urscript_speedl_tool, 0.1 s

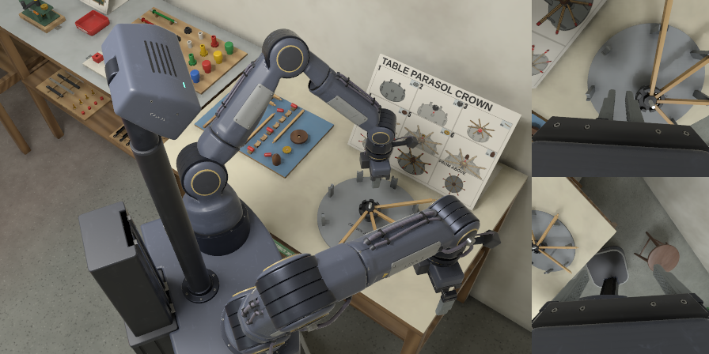R 243 1032 500, 0 100 0, 20 0 -98, 110. L 202 1268 926, 0 100 0, 6 0 -100, 17. Base. Camera 1364, -6 80 60, 100 8 0

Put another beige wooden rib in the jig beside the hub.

speedl(in_tool([0.000, -0.003, -0.001, 0.00, 0.00, 0.00]), a=5) # right
rq_move(0) # right
speedl(in_tool([-0.158, -0.229, -0.006, -0.01, 0.01, 0.27]), a=5) # left
rq_move(216) # left
set_base([0.000, 0.000, 0.00])
